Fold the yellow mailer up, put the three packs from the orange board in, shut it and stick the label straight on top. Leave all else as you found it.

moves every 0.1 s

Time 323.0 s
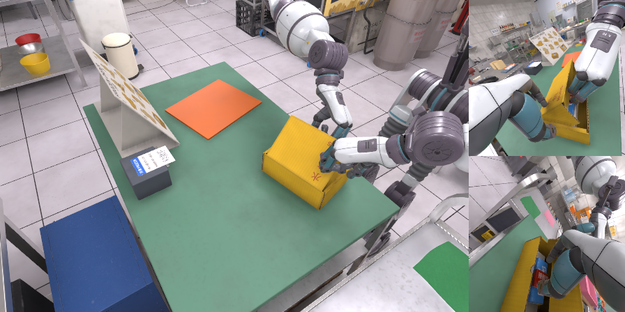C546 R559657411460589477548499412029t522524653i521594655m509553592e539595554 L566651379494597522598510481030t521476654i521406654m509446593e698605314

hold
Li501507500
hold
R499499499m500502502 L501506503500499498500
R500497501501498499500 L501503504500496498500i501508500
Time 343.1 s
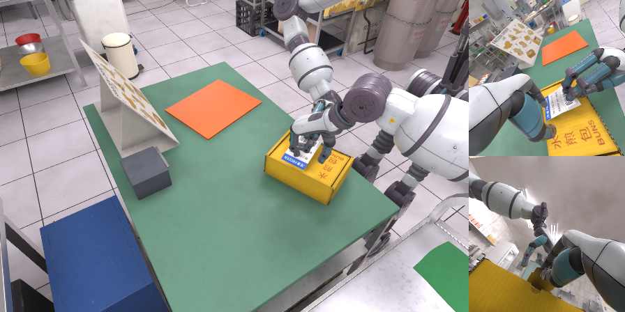C546 R555654416451527418486404477000t522549653i530566654m506565654e558618567 L550651394510599495588489454029t521476654i522407655m509446593e661609323

R501500501 L503505500
R500500500500499500500 L501502500
hold
hold
L500504500
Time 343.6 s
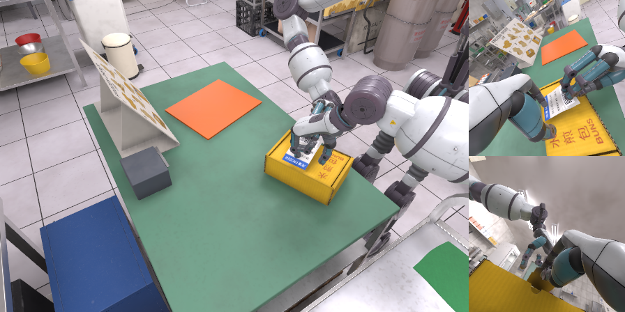C546 R556654416452527417486404477000t522549653i530566654m506565654e558618567 L550653394510599495588489454029t521476654i522407655m509446593e662610323

L500507500
L500509500
L500508500
L500509500
L500509500
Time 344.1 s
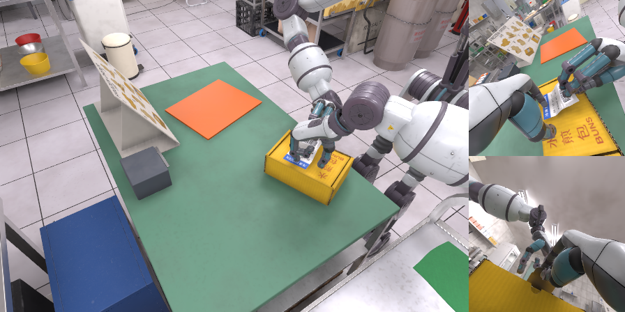C546 R556654416452527417486404477000t522549653i530566654m506565654e558618567 L550657394510599495588489454029t521476654i522407655m509446593e663612324

hold
L501505499
hold
Li500500499
Rt501505498i500496498m500499499
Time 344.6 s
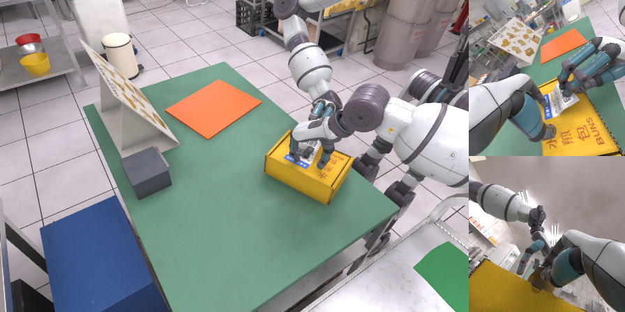C546 R556654416452527417486404477000t522549653i530566654m506565654e558618567 L550657394509600496588490454029t521476654i522408655m509446593e663612324

Rt500502500i500499500m500499500 Li500499500
Rt500499500i500501500m500501500
hold
Rt500499500i500501500m500501500
Rt500499500i500501500m500502500
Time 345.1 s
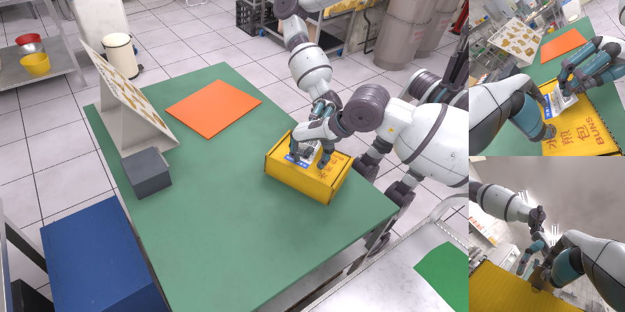C546 R556654416452527417486404477000t521548653i530567654m506566654e558618567 L550657394509600496588490454029t521476654i522408654m509446593e663612324

Rt500496500i500503500m500503500
Rt500491500i500507500m500509500
Rt500489500i500508500
Rt500490500m500506500
Rt500493500
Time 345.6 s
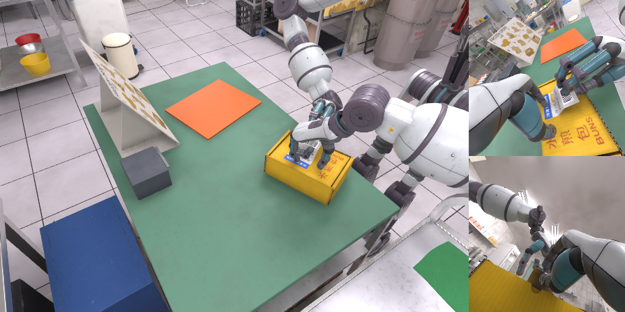C546 R556654416452527417486404477017t522537653i530575654m506575654e558618567 L550657394509600496588490454029t521476654i522408654m509446593e663612324

Rm500501500
hold
Rt499500501
Rt499501501 Li500500501
Rt499502501
